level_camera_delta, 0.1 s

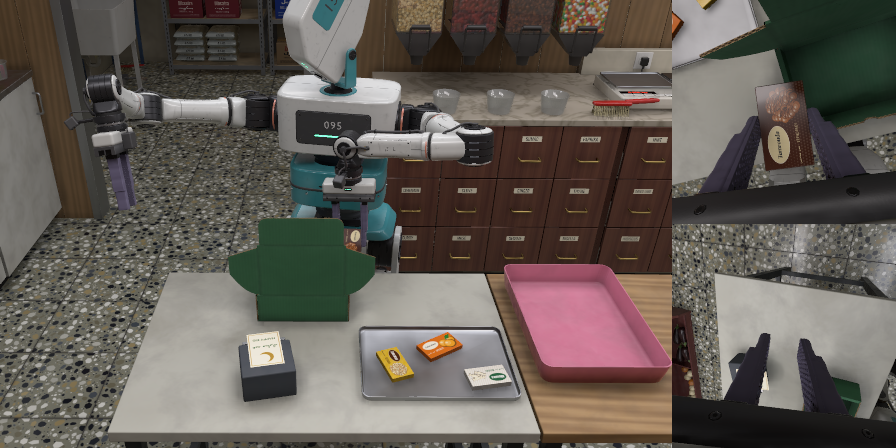R -475 708 1316, 13 95 -27, 5 27 96, 32. L 45 880 1436, 5 99 -10, -99 6 14, 55. Base. Camera 1072, 0 50 87, 100 -1 0

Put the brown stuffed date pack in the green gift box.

R500500500500500500500 L457518495484493504498 B500500500
